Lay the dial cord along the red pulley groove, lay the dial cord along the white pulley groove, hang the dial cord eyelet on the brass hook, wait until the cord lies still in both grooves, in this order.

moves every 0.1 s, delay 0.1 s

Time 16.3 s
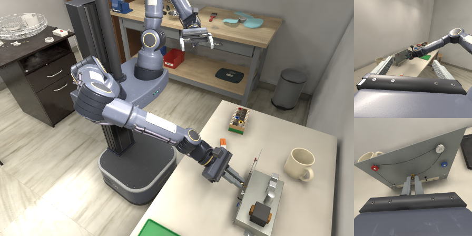C543 R548671349578550462447519418008e436601375 L516607469505507400400506495110e471544557

R502503500
R501502500
R501501500
R502500499
hold
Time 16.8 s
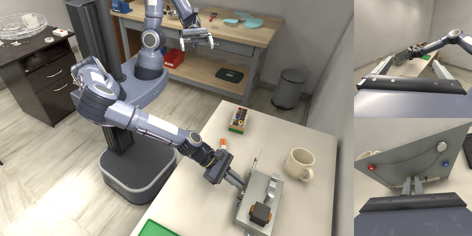C543 R550673349577550462447519418008e437603375 L516607469505507400400506495110e471544557

hold
hold
R499498500500500500507
hold
hold
hold
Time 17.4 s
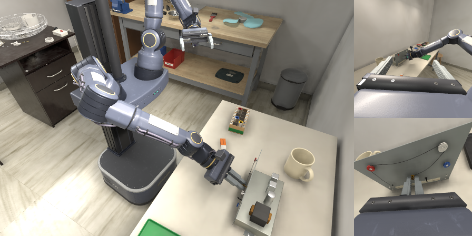C543 R550673348577550462447519417008e438603375 L516607469505507400400506495110e471544557

hold
hold
R495497503
R489493507
R480485511500500501500
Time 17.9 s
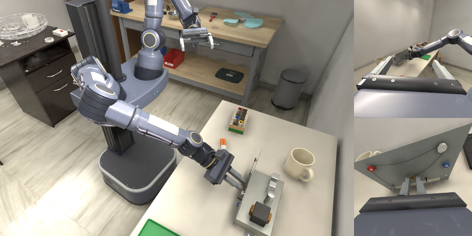C543 R549673349577550462447519418015e437603375 L516607469505507400400506495110e471544557

R471478516501500504500e485459509
R469475518502500509500e492444521
R472477518503500513500e504436536
R476481515503499514500
R483486511503500512500e518453546
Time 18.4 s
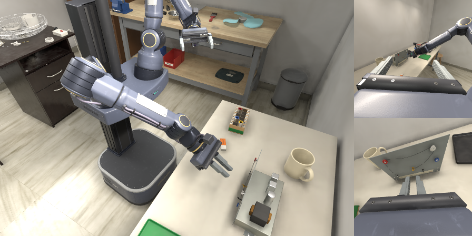C543 R536663356571560463445515418015e432581382 L516607469505507400400506495110e471544557

R490488506502500508500e517468538
R493488502501500506500e511479527
R492489503501500506500e504486517
R493493506502500507500e496494505
R493493507503500507500e489500494
